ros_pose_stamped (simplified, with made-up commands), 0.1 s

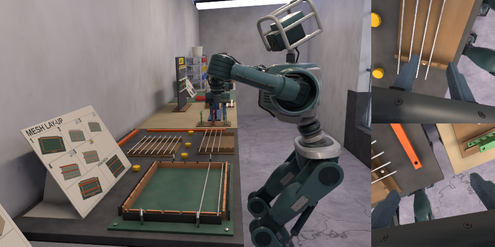R 329 -339 160, -1 -1 -100, -19 -98 1, 110. L 353 38 148, 0 0 -100, -100 -1 0, 44. Base. Camera 272 1407 436, 17 -96 -22, -99 -16 -5
right_pose: {position: {x: 0.3293, y: -0.3391, z: 0.1605}, orientation: {x: 0.995, y: -0.097, z: -0.003, w: 0.004}}
right_gripper: {position: 0.1100}
left_pose: {position: {x: 0.3532, y: 0.0380, z: 0.1479}, orientation: {x: -0.709, y: 0.705, z: 0.000, w: 0.000}}
left_gripper: {position: 0.0440}
base: {forward: 0.0000, left: 0.0000, turn_left: 0.000}

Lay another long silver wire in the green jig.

right_pose: {position: {x: 0.3292, y: -0.3391, z: 0.1604}, orientation: {x: 0.995, y: -0.097, z: -0.003, w: 0.003}}
left_pose: {position: {x: 0.3512, y: -0.0119, z: 0.1559}, orientation: {x: -0.709, y: 0.705, z: -0.002, w: -0.001}}
